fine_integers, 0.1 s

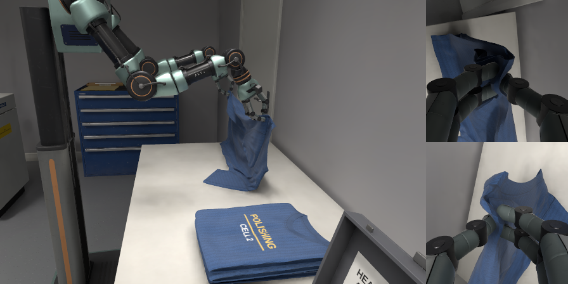R 672 -296 308, 50 -2 -86, -83 -28 -48, 0, tips 0 -7 145, 12 7 146, -12 7 146. L 705 281 308, 50 -2 -86, 83 -26 49, 0, tips 0 8 145, 12 -5 146, -12 -5 146. Base. Camera 254 -1328 559, 21 93 -31, 98 -22 2
67222,-29607,30750,-22109,16760,-6166,0,0,-737,14513,1151,747,14598,-1151,738,14603,70532,28070,30766,21888,16628,5716,0,0,842,14523,1152,-509,14627,-1151,-485,14589,0,0,0

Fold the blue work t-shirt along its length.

68524,-29679,29301,-21944,16770,-6315,0,0,1964,12842,1152,-1223,13540,-1151,-1360,13489,72051,28029,29274,21667,16711,5772,0,0,-1958,12760,1152,1634,13488,-1151,1553,13469,-14,2,0
